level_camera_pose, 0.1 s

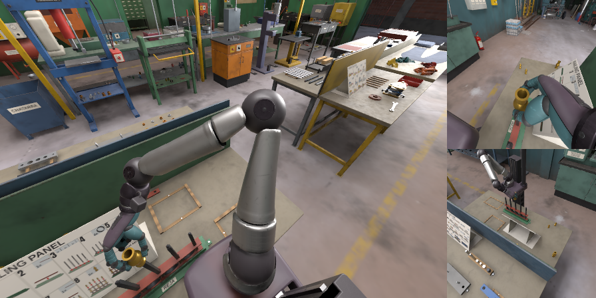R -239 520 102, 33 85 -41, -80 2 -60, 28, tips 16 25 124, 24 66 125, 6 68 125, -10 43 56, -22 42 51. Base. Head -31 45. Camera 856, 0 71 71, 100 0 0
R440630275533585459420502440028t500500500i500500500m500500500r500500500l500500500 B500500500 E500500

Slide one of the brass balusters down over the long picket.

R440632276533585459420502440013t501520494i498491498m500490497l501500500
